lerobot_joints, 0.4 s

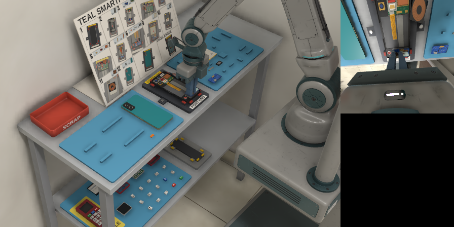R joints -11 21 9 128 -6 32 21, 424 123 45, -1 -1 -100, 6 -100 0, 8. Torso joints 493. Base. Camera -347 1124 1134, 47 -55 -69, -74 -67 4
{"j1.pos": -10.8, "j2.pos": 20.9, "j3.pos": 9.0, "j4.pos": 127.5, "j5.pos": -6.2, "j6.pos": 32.5, "j7.pos": 20.9, "grip.pos": 7, "t1.pos": 493.5, "forward.pos": 0.0, "left.pos": 0.0, "turn_left.pos": 0.0}

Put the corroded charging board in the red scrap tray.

{"j1.pos": -11.4, "j2.pos": 20.3, "j3.pos": 9.5, "j4.pos": 127.0, "j5.pos": -6.0, "j6.pos": 33.2, "j7.pos": 20.9, "grip.pos": 0, "t1.pos": 493.5, "forward.pos": -0.2, "left.pos": 0.0, "turn_left.pos": 0.0}
